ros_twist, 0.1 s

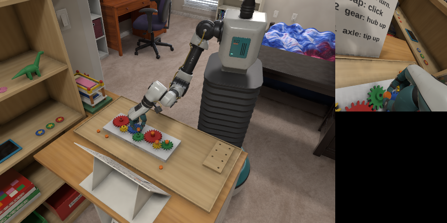R 485 -410 96, -1 0 -100, 53 -85 0, 6, tips 16 31 124, 16 58 125, 7 45 62, -10 43 56, -22 42 51. Base. Camera 1215 -57 886, -73 -20 -65, -28 96 1

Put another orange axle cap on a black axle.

twist: {linear: {x: 0.006, y: -0.004, z: -0.001}, angular: {x: 0.00, y: 0.00, z: -0.04}}
gripper: {position: 0.000}
thumb: {thumb_x: 0.000, thumb_y: 0.000, thumb_z: 0.000}
index: {index_x: 0.000, index_y: 0.000, index_z: 0.000}
middle: {middle_x: 0.000, middle_y: 0.000, middle_z: 0.000}
ring: {ring_x: 0.000, ring_y: 0.000, ring_z: 0.000}
little: {little_x: 0.000, little_y: 0.000, little_z: 0.000}
cmd_vel: {linear: {x: 0.000, y: 0.000}, angular: {z: 0.00}}
